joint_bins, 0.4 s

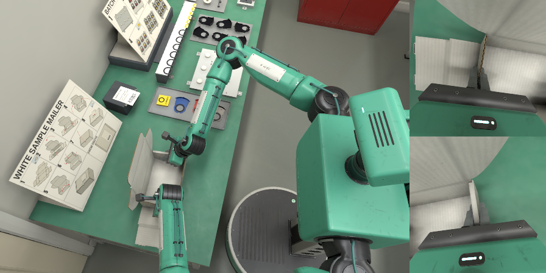R joints 85 38 -113 110 34 -65 96, 625 -163 28, 62 -3 -79, -5 -100 -1, 10. L joints 86 22 -109 96 64 -66 80, 612 47 17, 31 -1 -95, -5 -100 0, 4. Torso joints 618. Base. Camera 426 306 1143, 3 -47 -88, -99 -11 2

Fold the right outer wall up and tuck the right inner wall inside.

129 129 128 130 128 127 128 17 139 130 133 135 140 120 127 51 128 128 128 128
